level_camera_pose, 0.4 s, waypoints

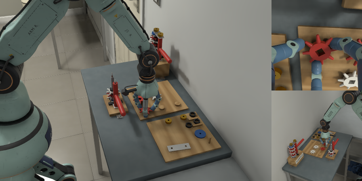R 41 744 844, 1 100 0, 14 0 99, 42, tips 0 -30 147, 27 16 147, -22 12 147. Base. Camera 771, 0 61 79, 100 0 0
R510686461501600500514500599042t500500500i500500500m500500500 B500500500

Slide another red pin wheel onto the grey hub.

R510686461501600500514500599036i499499500m508496500
